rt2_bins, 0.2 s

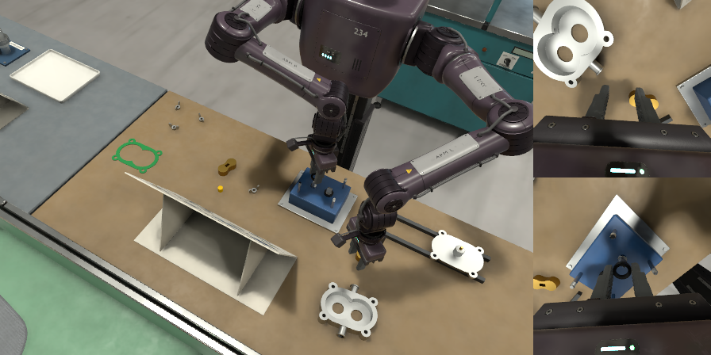R 328 57 115, 0 0 -100, -70 -72 0, 27. L 503 261 92, 0 0 -100, -68 -73 0, 38. Base. Camera 1107 270 1088, -56 -27 -78, -49 87 5

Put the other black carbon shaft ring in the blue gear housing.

0 128 128 117 128 128 128 203 128 128 128 128 128 128 166 128 128 128
